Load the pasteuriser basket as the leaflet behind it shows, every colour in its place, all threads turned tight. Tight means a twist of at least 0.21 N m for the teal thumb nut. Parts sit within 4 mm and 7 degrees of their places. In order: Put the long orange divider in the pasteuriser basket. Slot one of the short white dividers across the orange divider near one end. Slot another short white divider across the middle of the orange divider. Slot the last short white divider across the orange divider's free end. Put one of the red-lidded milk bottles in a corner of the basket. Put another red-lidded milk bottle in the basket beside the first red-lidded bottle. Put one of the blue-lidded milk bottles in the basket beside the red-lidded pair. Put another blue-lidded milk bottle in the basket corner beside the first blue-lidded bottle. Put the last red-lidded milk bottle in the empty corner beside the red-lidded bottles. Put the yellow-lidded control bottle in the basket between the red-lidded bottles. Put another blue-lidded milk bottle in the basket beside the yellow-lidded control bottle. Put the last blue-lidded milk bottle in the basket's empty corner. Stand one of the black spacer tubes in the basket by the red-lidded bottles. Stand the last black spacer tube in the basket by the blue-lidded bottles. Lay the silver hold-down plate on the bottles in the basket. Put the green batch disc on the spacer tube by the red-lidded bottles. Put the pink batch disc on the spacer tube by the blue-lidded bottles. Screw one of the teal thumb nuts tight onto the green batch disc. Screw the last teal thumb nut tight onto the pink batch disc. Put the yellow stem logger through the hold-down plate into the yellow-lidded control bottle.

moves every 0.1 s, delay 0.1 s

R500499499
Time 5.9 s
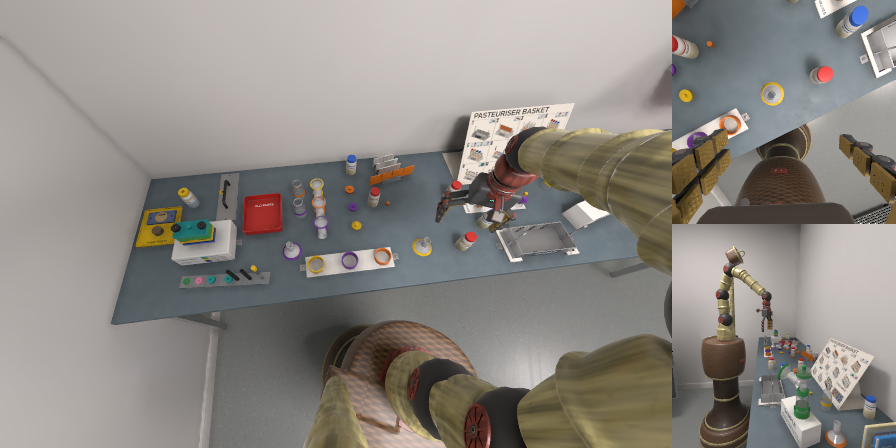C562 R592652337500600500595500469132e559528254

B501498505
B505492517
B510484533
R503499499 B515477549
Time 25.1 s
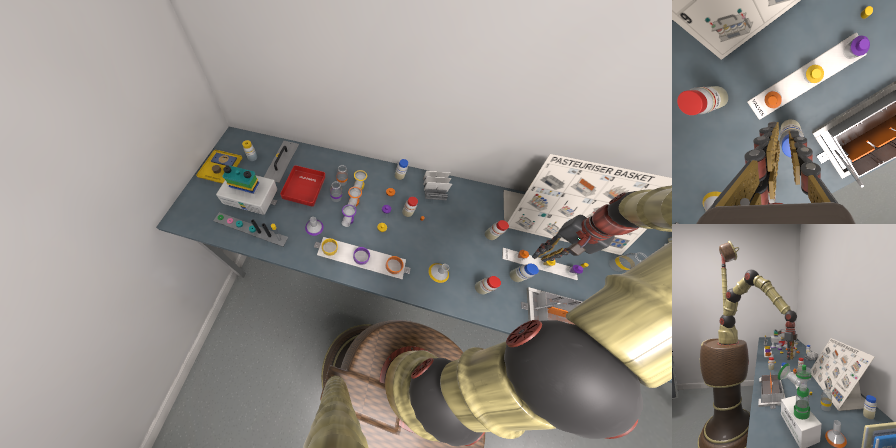C562 R669688329500600500570500428013e605552277

R479498529500480500500
R479499529500480500500
R479498529500481500500
R480498529501481500500
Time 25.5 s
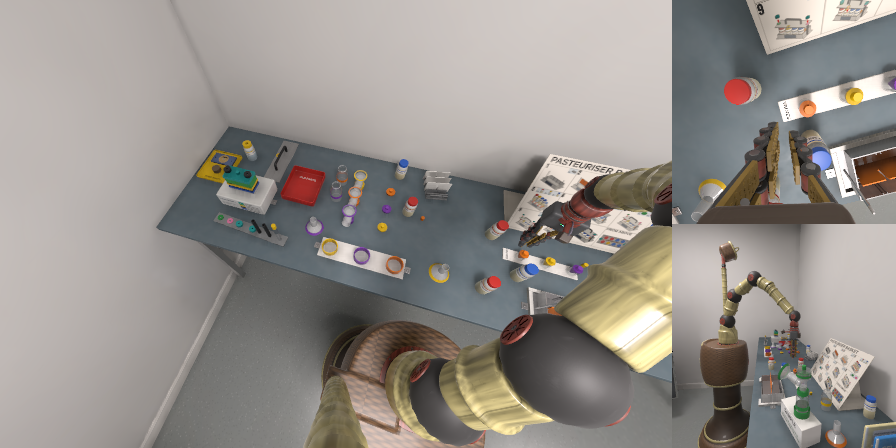C562 R660688342500600499589499454013e601553285

R480498529501480500500
R479498528501480501500
R479498529500480500500
R479498529500481500500
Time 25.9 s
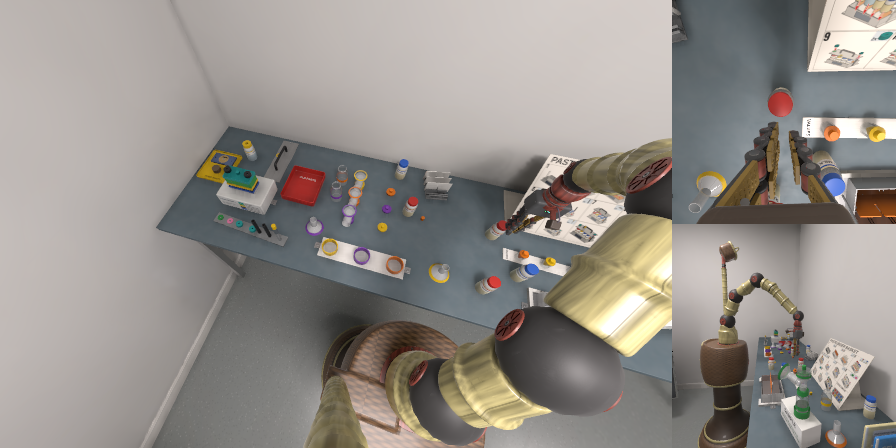C562 R653688352500600500597500477013e598554289

R479499529500480500500
R479498528501480500500
R480498529501480500500
R479498528501481500500
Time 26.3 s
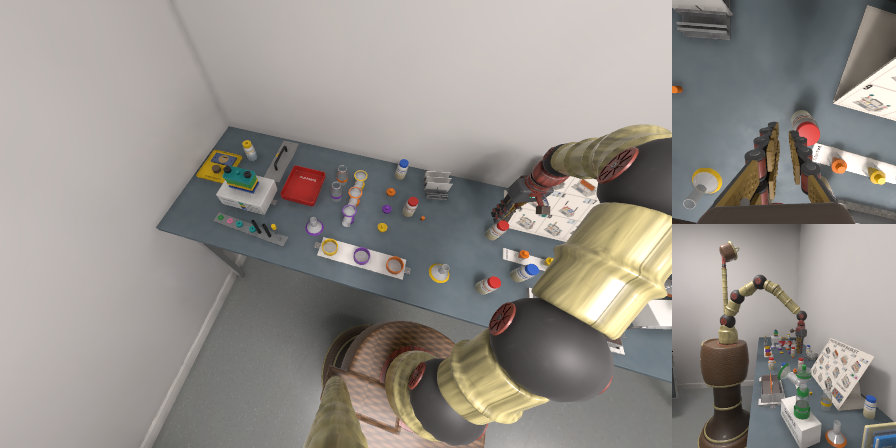C562 R645688365501600500600500505013e595556295

R479498529500481500500
R479498529500480500500
R480498529500480501500
R480499528501480501500
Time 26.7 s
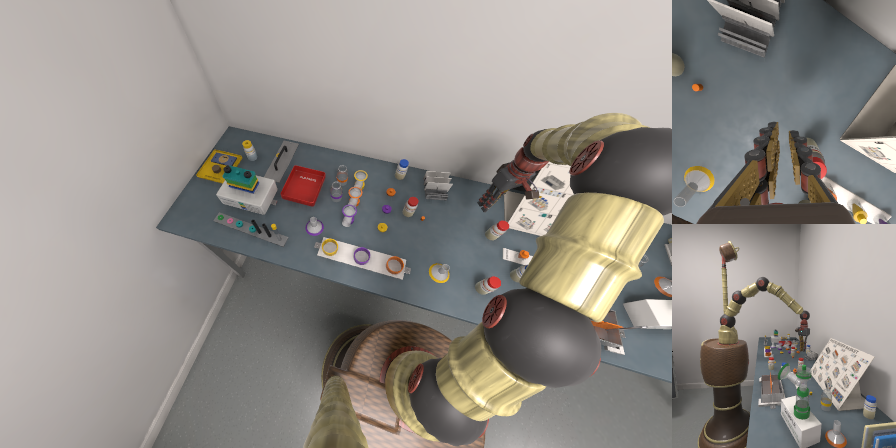C562 R637688377501600499594500533013e592559301

R480498529501481500500
R479498529501481500500
R479498529501480500500
R480499528500480500500
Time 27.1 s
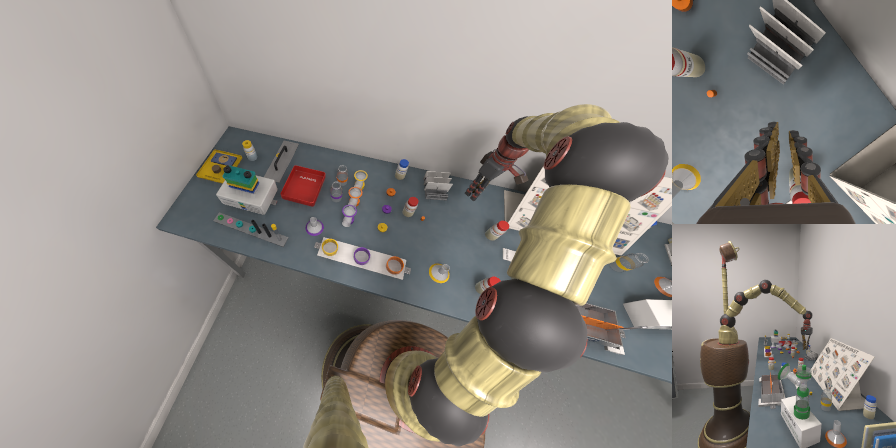C562 R629688389500600500582500557013e588563307

R480499528500480500500
R481498528501480500500
R481498528501481500500
R480498528501481501500
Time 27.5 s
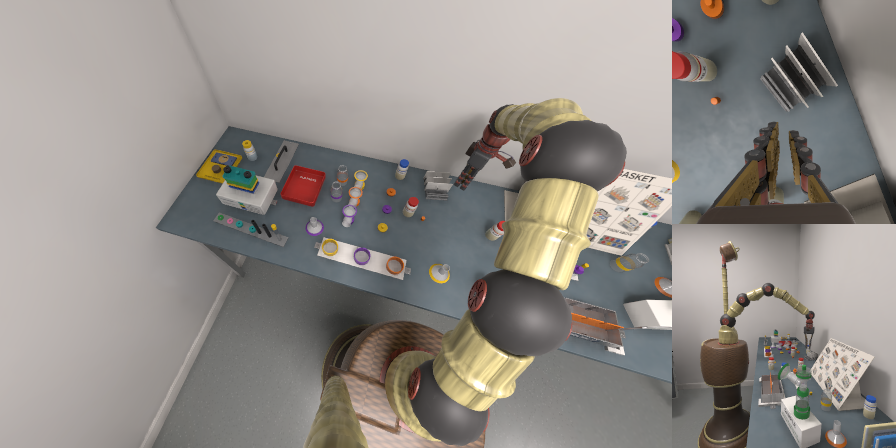C562 R621688401501600500562500578013e585567314

R480498529500480501500
R480498529500480500500
R481499528501480500500
R480499528501481500500
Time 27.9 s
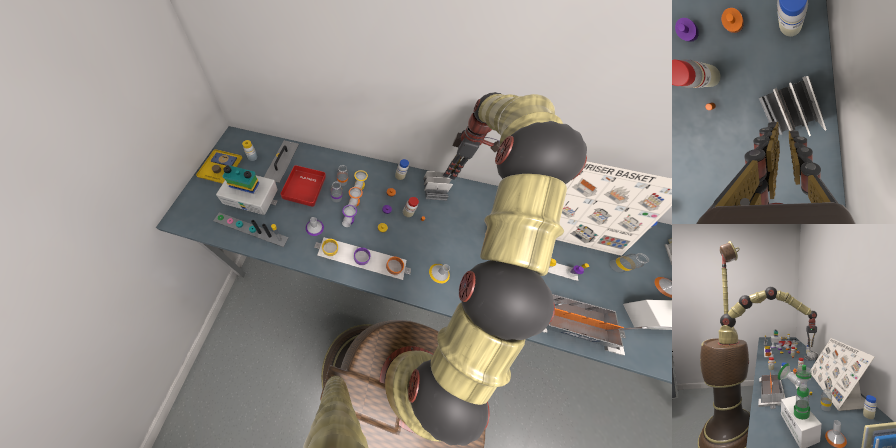C562 R612688413500600499538501592013e582574321

R482500527501481500500
R484510523501484500500
R488520518501487500500
R493524509
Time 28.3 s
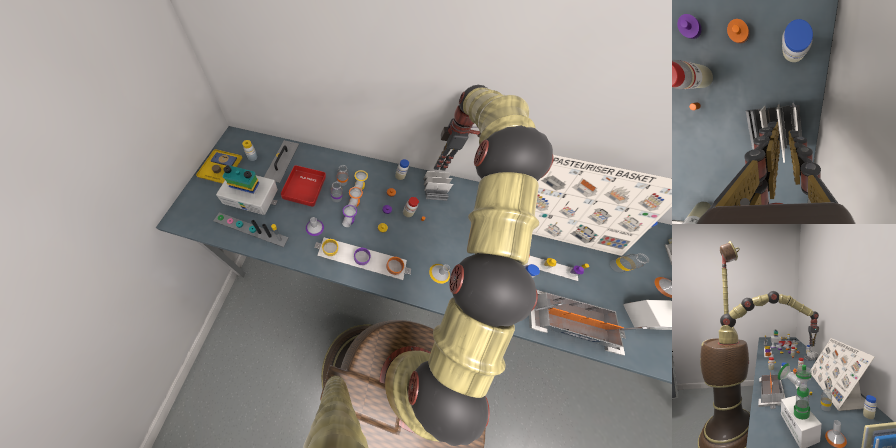C562 R606691424500600500514500599013e579581328

R498519503501497500500
R501509498
R501502497
hold
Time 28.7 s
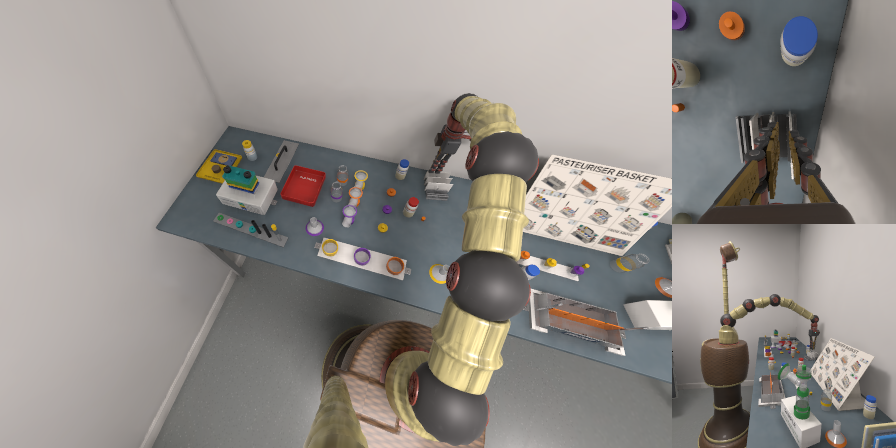C562 R604698425501600500509500600013e578587331

hold
hold
hold
R501498498
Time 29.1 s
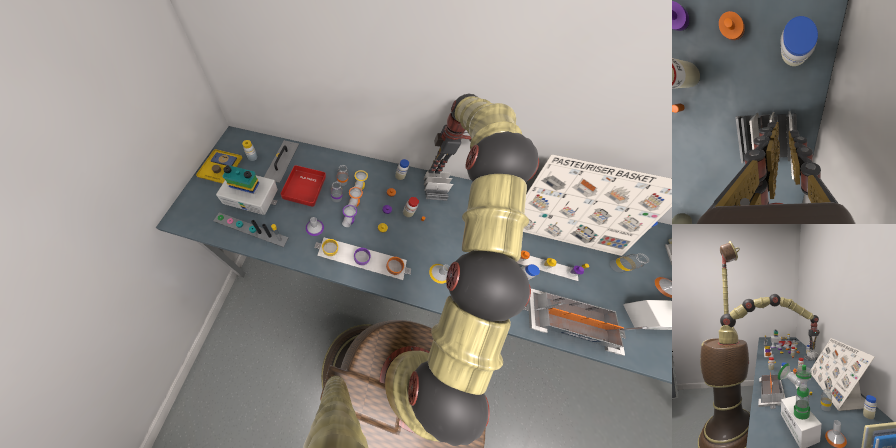C562 R604698426501600500509500600013e578587331

R502498497
hold
hold
hold
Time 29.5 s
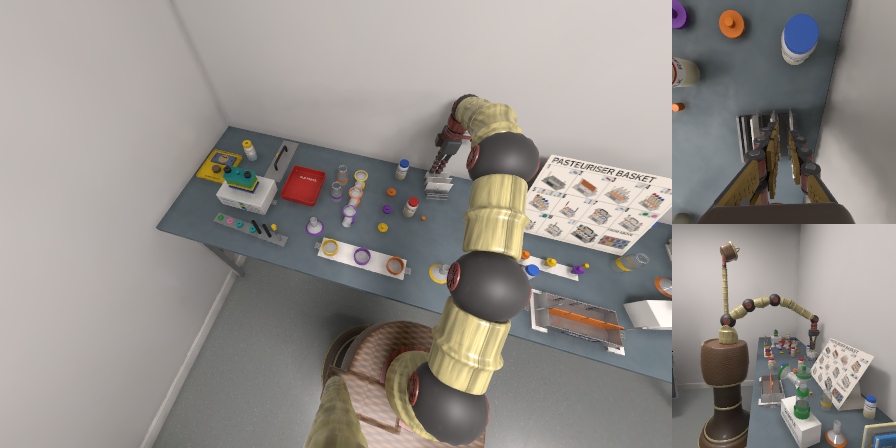C562 R605698425501600500509500600013e578587331

R501504503
R502510507500500501500
R502515507
R502515505500500500487
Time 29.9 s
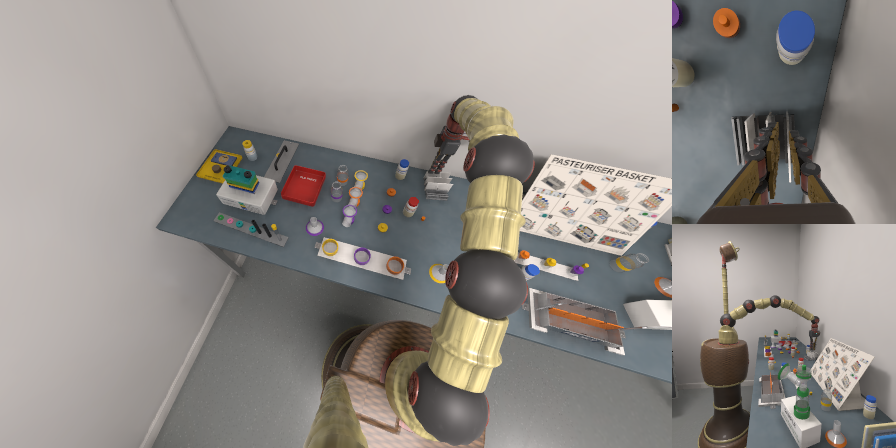C562 R605701428500600500510500600013e579590332

R501513501
R500510498
R501505497
R501500498
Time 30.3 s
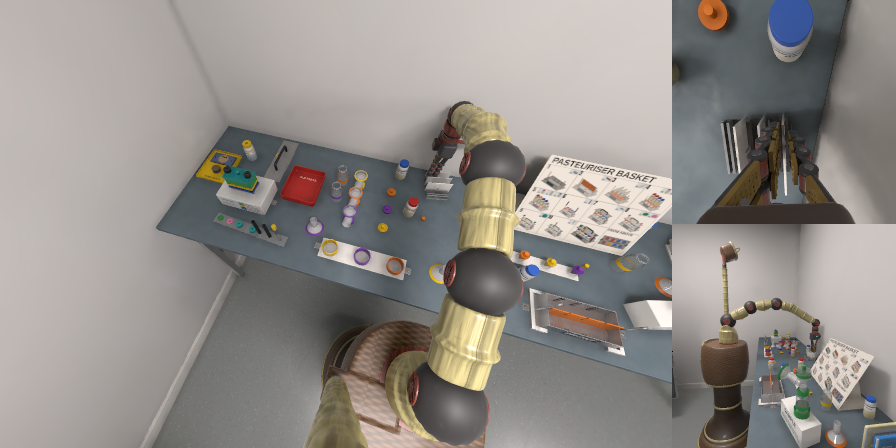C562 R605707428500600500509500600006e579595334

hold
hold
hold
hold
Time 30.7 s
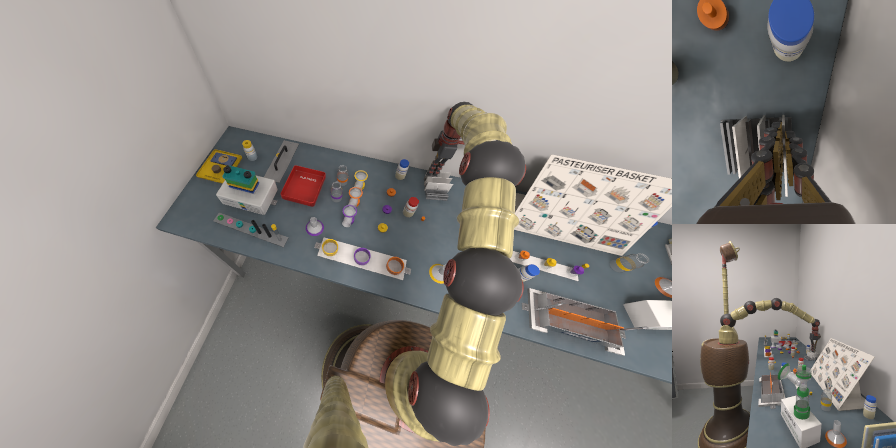C562 R605707428500600500510500600002e579595334

R500486498
R501472498
R502455496500501500500
R505449490500503500500
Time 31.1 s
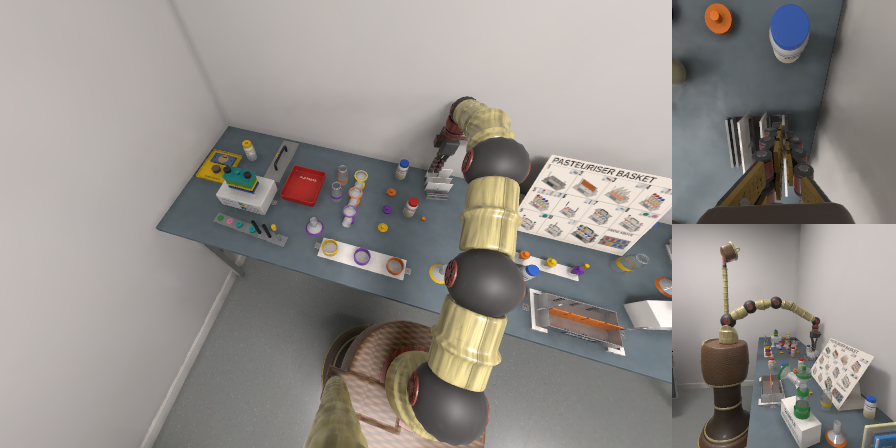C562 R605701428500600500510500600001e579592333

R511448481500506500500
R517454471500510500500
R524466462501513500500
R528477455501516500500
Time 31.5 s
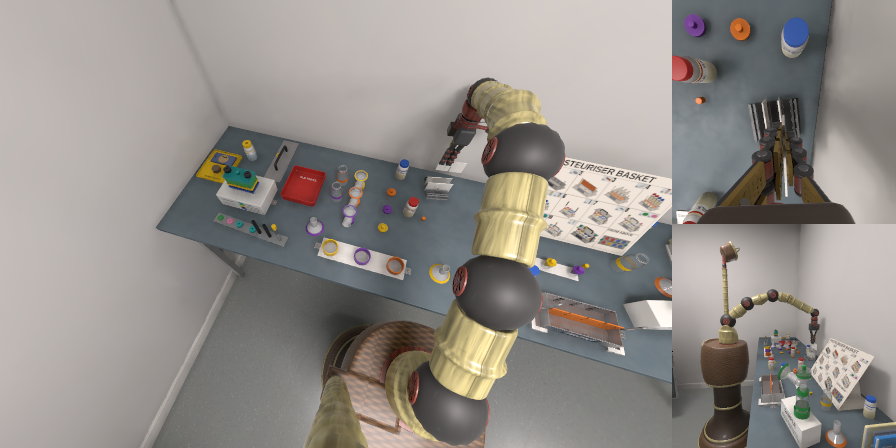C562 R610681420501600501520499598001e579578325

R530489451500518501500
R530494450500518500500
R531497450500518500500
R530497450501518500500
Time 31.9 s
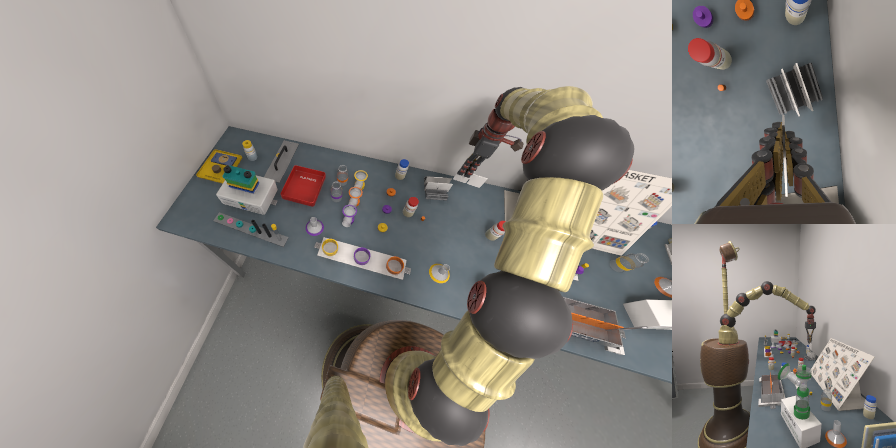C562 R622677401501600503543497590001e583564313

R530496450501518500500
R530496450500517500500
R530496450500517500500
R530497450500518500500
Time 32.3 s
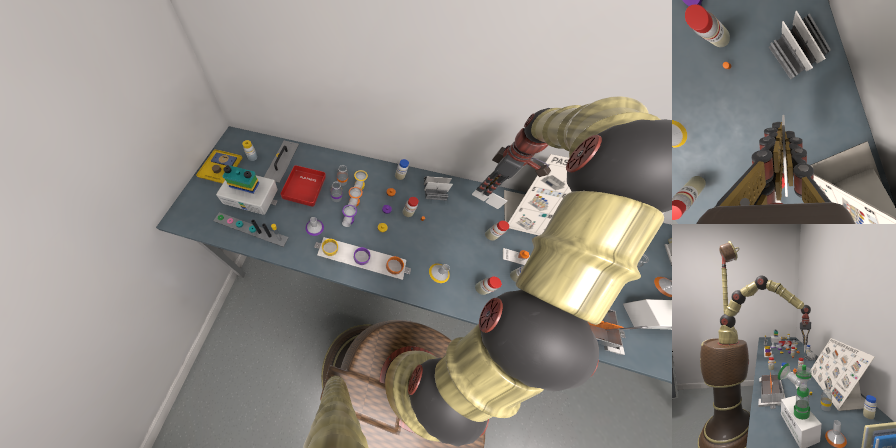C562 R635677382501600504564496576001e587555300

R530496450501518500500
R529496451501518500500
R529496451501518500500
R529496451500518501500
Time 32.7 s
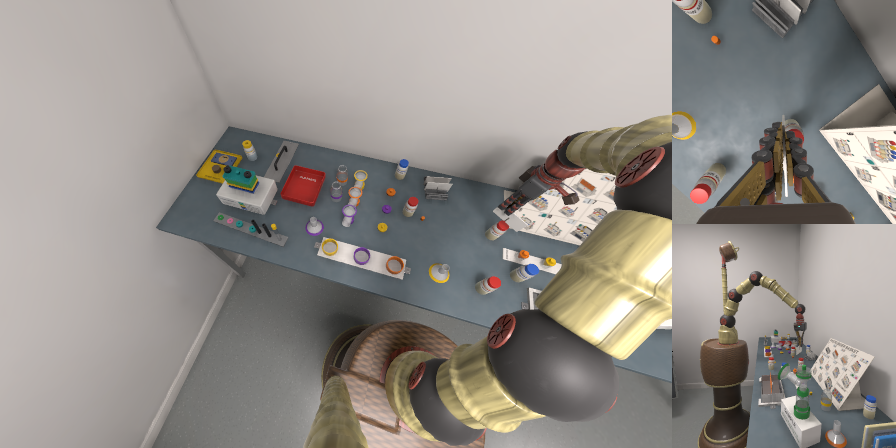C562 R647676362502600506582495557001e591550289

R529497451500518501500
R529497451501518500500
R529496451501518500500
R529495450501518501500
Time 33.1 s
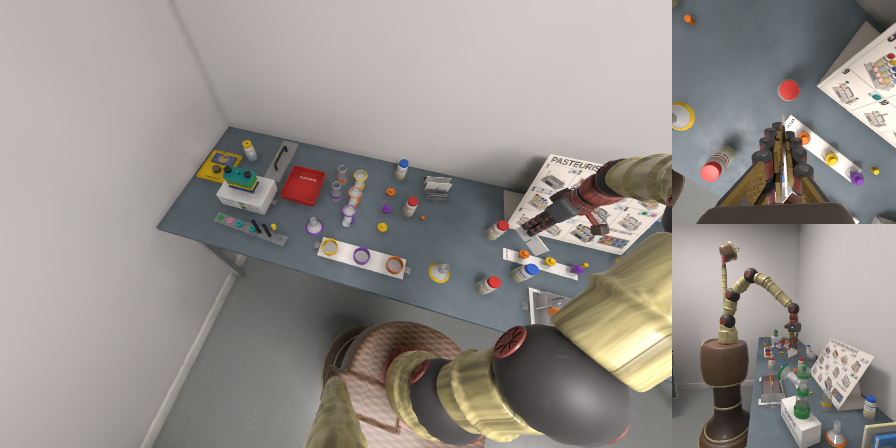C562 R659675342502600508594496534001e594546278

R529496451500517501500
R529497451500517501500
R529497451501518500500
R529497451501518500500
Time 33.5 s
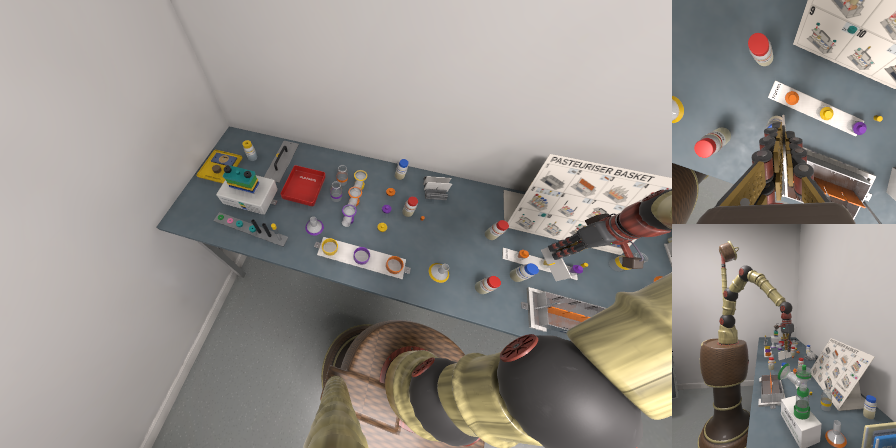C562 R672674322502600509599497510001e598545269

R528497451501518501500
R528499452501518501500
R528506453501517501500
R525515457500515501500
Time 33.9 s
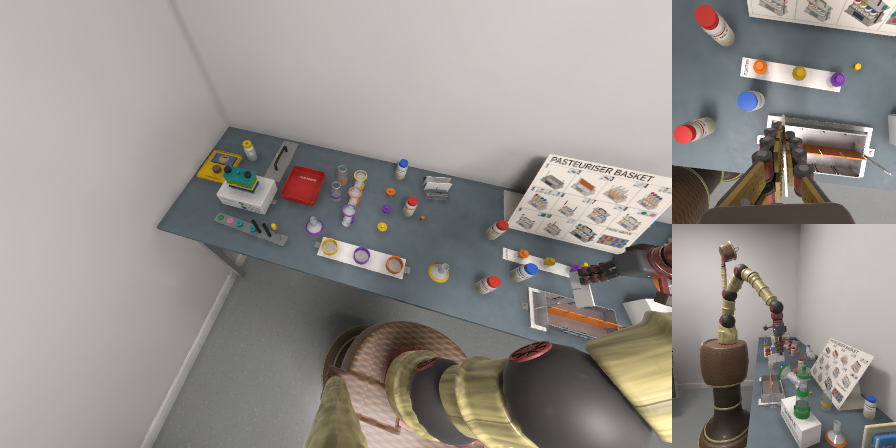C562 R684674303503599511599499484001e603545261

R517527470500511500500
R508535484500506499500
R501531495
R499522499
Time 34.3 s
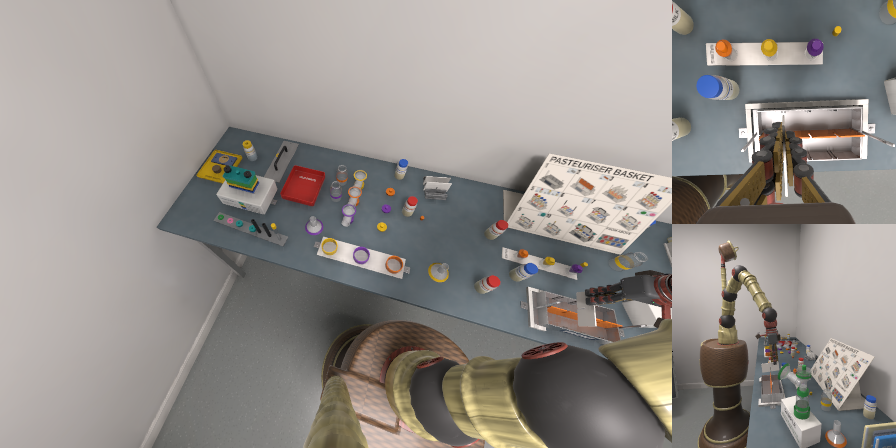C562 R690686292503599511596500471001e610550258

R498509500
R498502499500500500500
hold
hold
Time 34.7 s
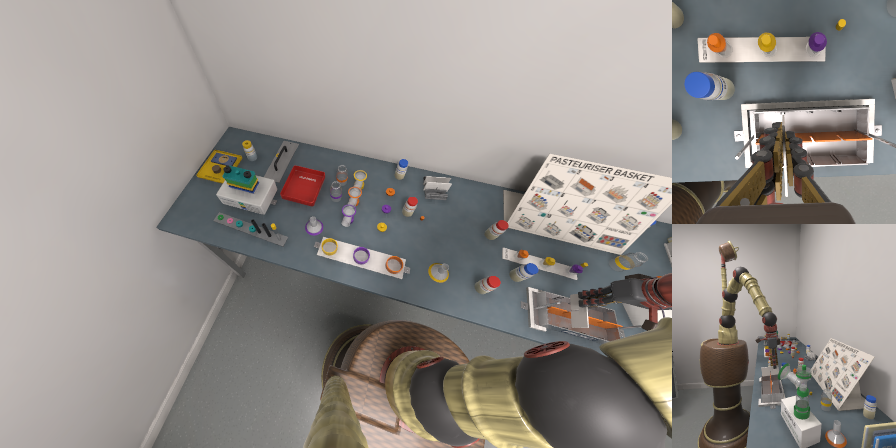C562 R690691292503599511596500471001e613552258

hold
hold
R498498500
R497498500
R497498500
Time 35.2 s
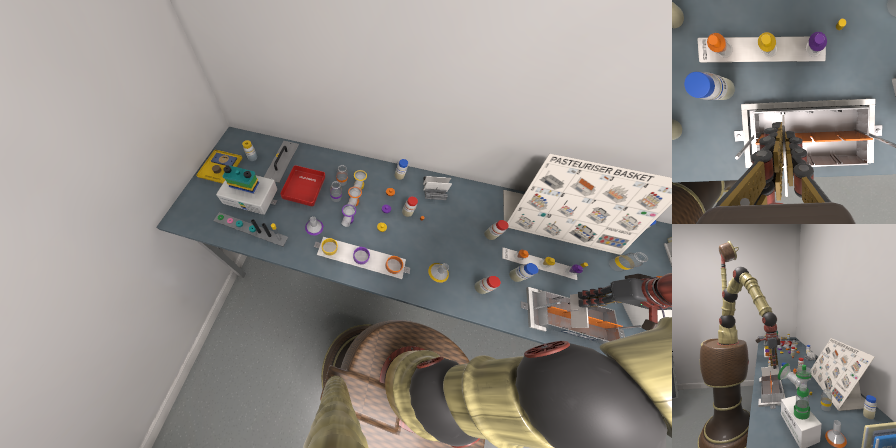C562 R690691292503599511596500471001e613552259

hold
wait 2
R499500500
R499502500
R498504500
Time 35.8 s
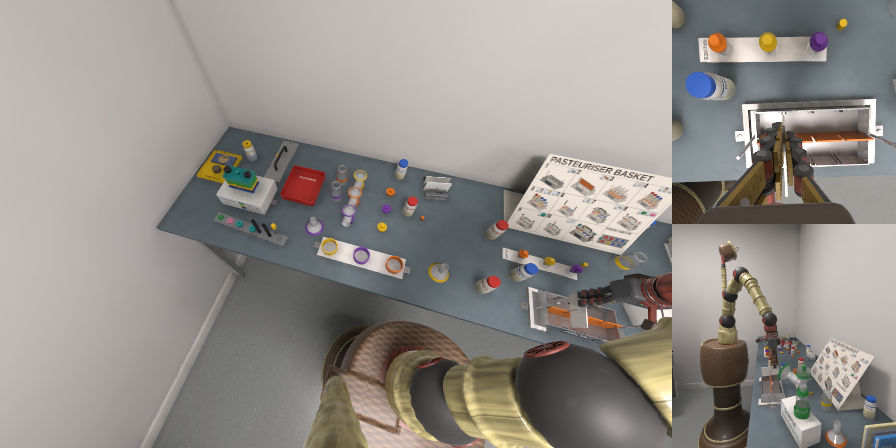C562 R690691292503599511596500471001e613552259

R498503500
R498503499
R499503499
R499504499
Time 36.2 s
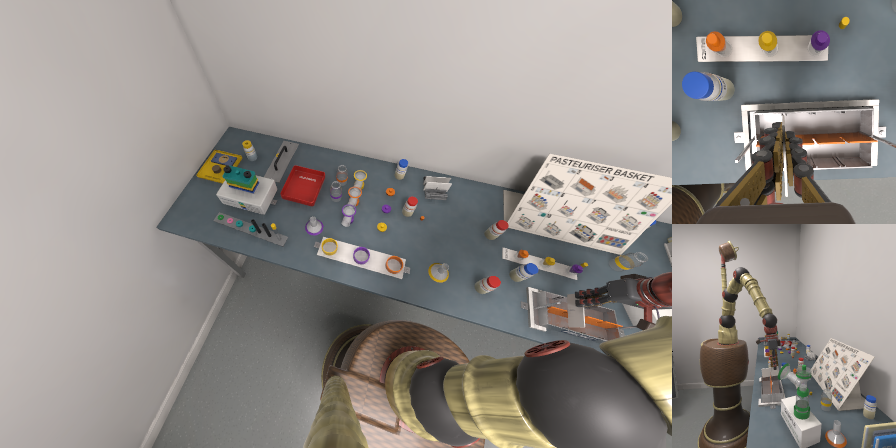C562 R690693292503599511596500471001e614553259

R499503499
R499503499
R499503499
R498503500
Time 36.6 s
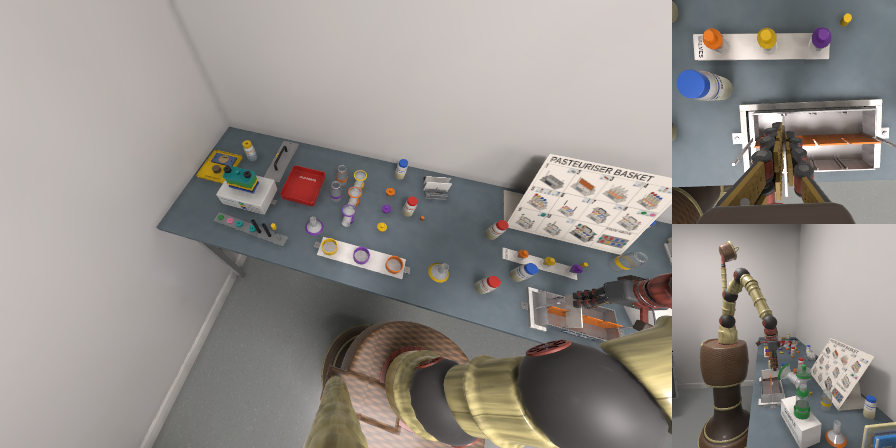C562 R690695292503599511596500471001e615554259

R498503500
R498502499
R499501497
R499501498498501501500
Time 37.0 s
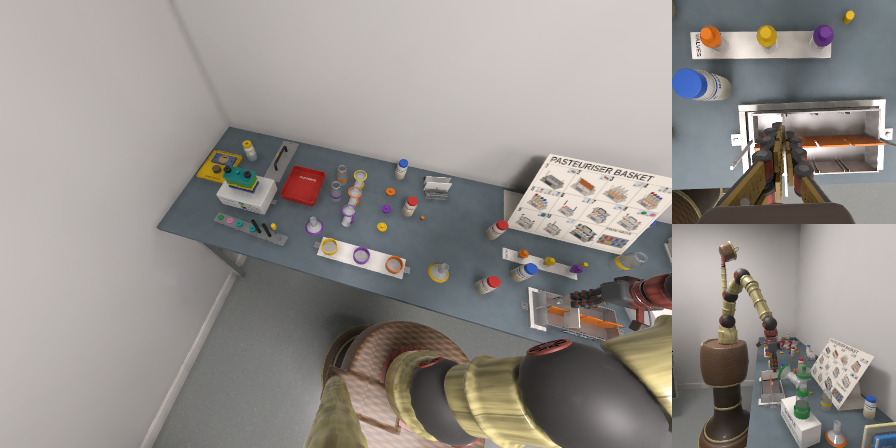C562 R690697292503599511596500471001e616555260

R499502500497501501500
R499503501496500501500
R499503502496500501500
R499502501496500501500
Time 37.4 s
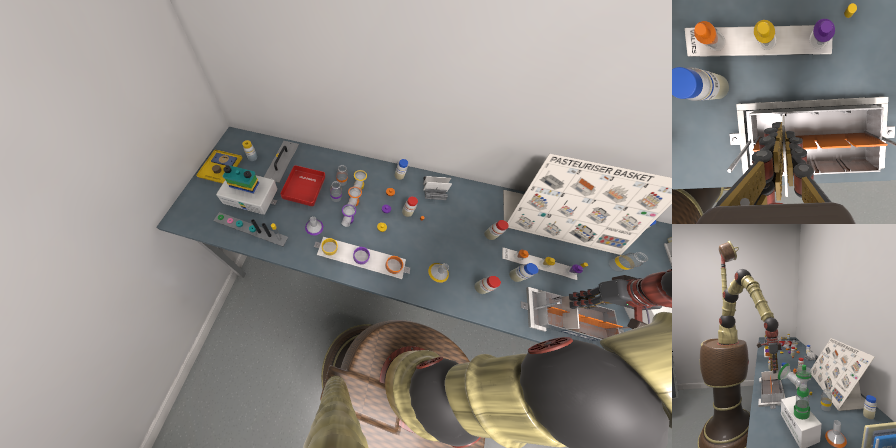C562 R690699292502600507596500471001e617556261

R499502501
R499502501498500500500
R499502501498500501500
R499503501498500501500
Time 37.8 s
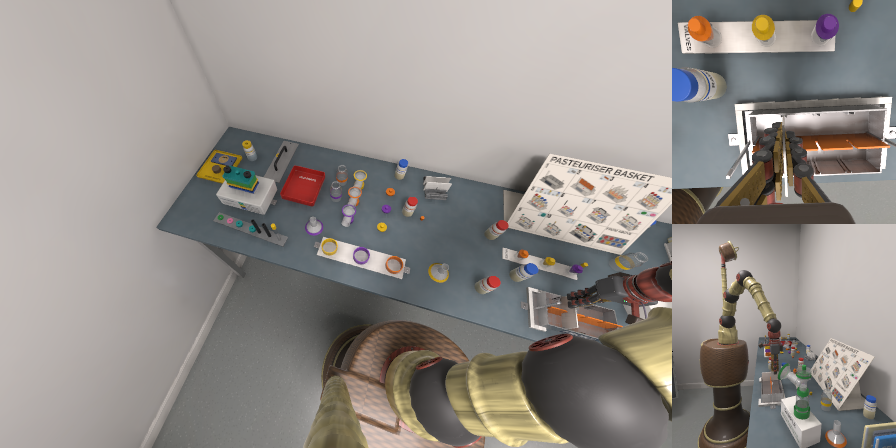C562 R690700293501600503596500471001e618558263

R499503500
R499502500499500500500
R499501500
R499502500
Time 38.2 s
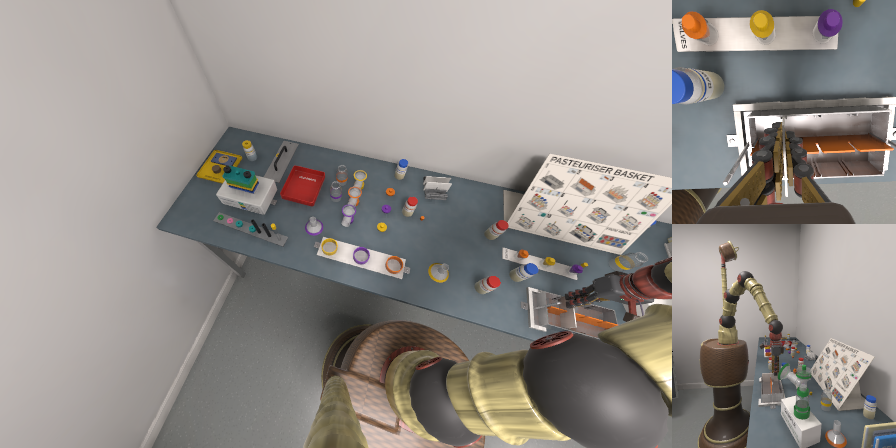C562 R690702293500600501596500471001e620560264

R499503499
R499504499
R498504499
R498504500
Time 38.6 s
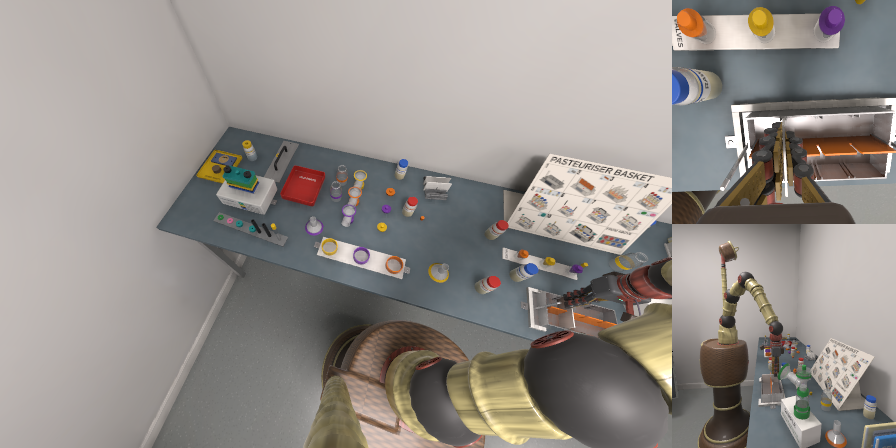C562 R690704293500600500596500471001e621561265

R498503500
R499504500
R499504499
R499504499
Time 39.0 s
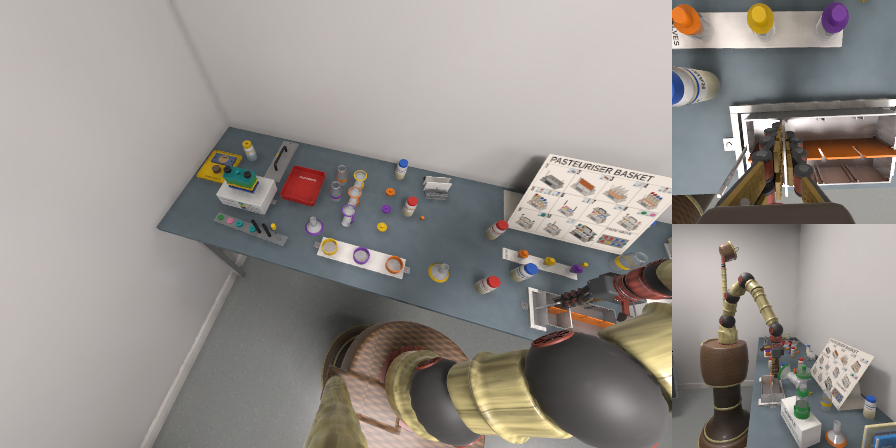C562 R690706294500600500596500471001e622562266

R499503499
hold
R498498499
hold
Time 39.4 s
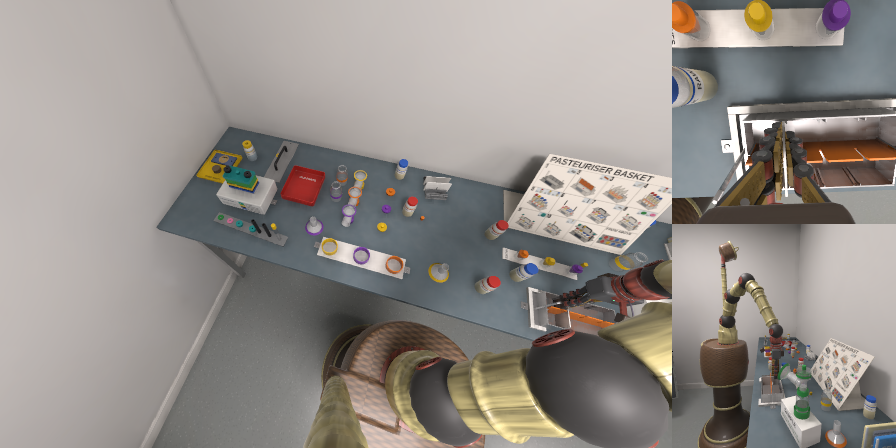C562 R691708294500600500596500471001e623563266

hold
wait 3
R499498500500500500510
R499498500500500500507
hold
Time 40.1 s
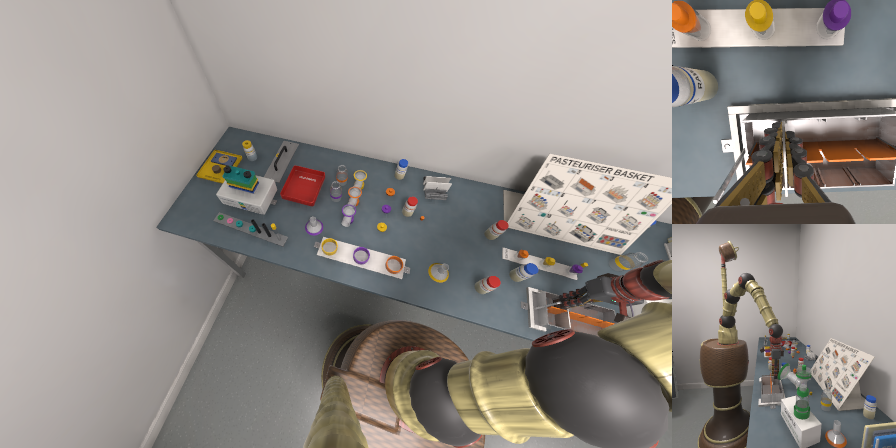C562 R690708293500600500596500471001e622563266

hold
hold
hold
hold
